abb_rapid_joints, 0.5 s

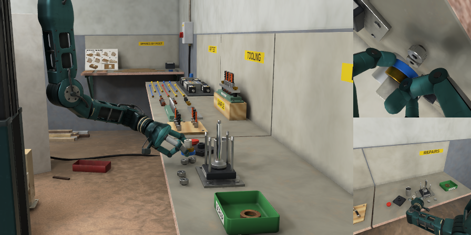R joints -33 -5 78 -76 -78 -28, 467 33 31, 76 -15 -63, -7 95 -31, 43, tips 0 -33 143, -19 -11 99, -30 17 156. Torso joints 821. Base. Camera 192 -1298 433, 18 96 -20, 98 -18 -1
MoveAbsJ [-33.1,-5.0,78.3,-76.3,-77.9,-28.4], vmax, fine, tool0;
g_MoveTo 42.6;
Set_thumb [0.0,-32.5,143.3];
Set_index [-18.8,-10.8,99.2];
Set_middle [-29.9,17.3,155.8];
Set_torso [821.4];
Set_base [0.0,0.0,0.0];

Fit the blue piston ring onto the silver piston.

MoveAbsJ [-27.6,-8.9,97.7,-73.8,-77.0,-44.0], vmax, fine, tool0;
g_MoveTo 27.8;
Set_thumb [0.0,-26.5,141.4];
Set_index [-18.6,-11.0,99.6];
Set_middle [-19.0,10.8,152.7];
